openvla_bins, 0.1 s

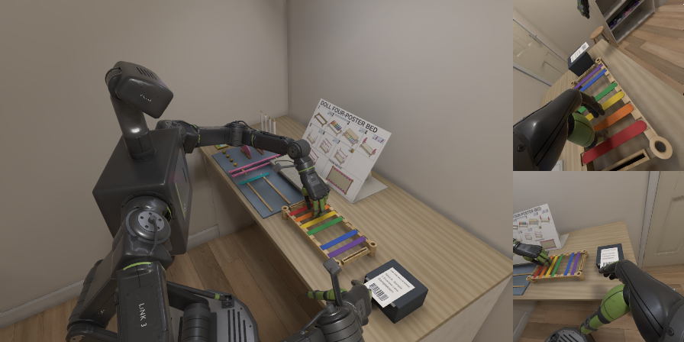R 180 276 737, -28 17 95, 95 -7 29, 96, tips 15 -12 123, 21 106 124, 4 106 125, -13 107 122, -28 104 102. L 200 139 1134, 9 82 57, -46 -47 75, 27, tips 15 -27 125, 24 -67 126, 7 -71 127, -10 -41 63, -22 -39 57. Base. Camera 839, -7 -82 -57

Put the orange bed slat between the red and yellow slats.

128 128 128 128 128 128 255 128 128 128 128 128 128 128 128 128 128 128 128 128 128 128 121 119 131 128 128 128 70 128 127 127 128 129 128 127 130 127 128 128 130 128 128 129 128 128 128
